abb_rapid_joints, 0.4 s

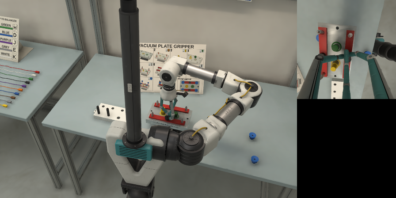R joints 98 38 -84 117 -84 96 109, 402 -67 113, 0 0 -100, -87 50 0, 22, tips 0 -11 197, 13 0 198, 24 -14 186. Torso joints 305. Base. Camera -662 -225 1246, 71 17 -68, 22 -98 -2
MoveAbsJ [97.6,38.1,-84.2,116.7,-84.3,96.2,109.1], vmax, fine, tool0;
g_MoveTo 22.2;
Set_thumb [0.0,-11.2,197.2];
Set_index [13.5,0.1,197.9];
Set_middle [24.0,-14.0,185.6];
Set_torso [305.5];
Set_base [0.0,0.0,0.0];

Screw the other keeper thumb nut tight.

MoveAbsJ [98.7,37.5,-85.5,116.7,-83.8,95.3,121.0], vmax, fine, tool0;
g_MoveTo 21.6;
Set_thumb [0.0,6.7,190.7];
Set_index [-13.6,-8.6,187.4];
Set_middle [23.8,-13.8,186.2];
Set_torso [306.3];
Set_base [0.0,0.1,0.0];
